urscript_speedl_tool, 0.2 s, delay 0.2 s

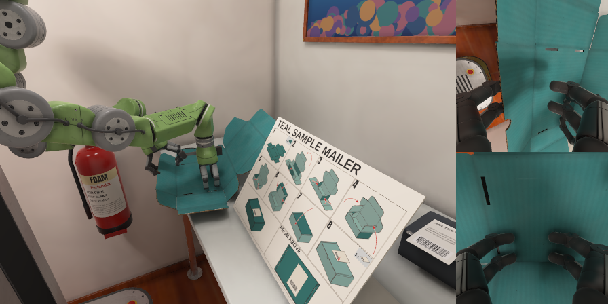R -96 486 802, 0 100 0, -20 0 98, 49, tips 19 -33 131, 18 32 131, -18 34 132, -18 -33 132. L -245 453 872, 37 92 8, 91 -38 18, 53, tips 19 33 132, 18 -37 132, -18 -36 133, -18 33 132. Base. Camera 490, -3 42 91, 100 7 0

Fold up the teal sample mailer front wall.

speedl(in_tool([-0.002, 0.000, 0.001, 0.00, 0.00, 0.00]), a=5) # right
rq_move(144) # right
set_thumb([0.000, 0.000, 0.000]) # right
set_index([0.000, 0.000, 0.000]) # right
set_middle([0.000, 0.000, 0.000]) # right
set_ring([0.000, 0.000, 0.000]) # right
speedl(in_tool([0.005, 0.134, 0.069, 0.52, 0.04, -0.03]), a=5) # left
rq_move(182) # left
set_thumb([0.000, 0.000, 0.000]) # left
set_index([0.000, 0.012, 0.000]) # left
set_middle([0.000, 0.009, -0.001]) # left
set_ring([0.000, 0.000, 0.000]) # left
set_base([0.000, 0.000, 0.00])
